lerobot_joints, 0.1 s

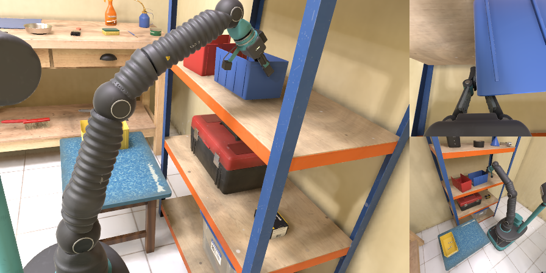R joints 82 11 50 -5 74 5, 123 -596 1058, 2 -71 -70, 100 4 -1, 3. Torso joints 139. Camera -686 -4 1324, 79 -39 -47, -39 -91 11
{"j1.pos": 82.2, "j2.pos": 10.9, "j3.pos": 49.9, "j4.pos": -4.8, "j5.pos": 74.0, "j6.pos": 4.8, "grip.pos": 3, "t1.pos": 138.9}

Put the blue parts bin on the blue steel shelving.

{"j1.pos": 81.8, "j2.pos": 10.5, "j3.pos": 53.3, "j4.pos": -5.9, "j5.pos": 70.4, "j6.pos": 7.3, "grip.pos": 45, "t1.pos": 139.1}
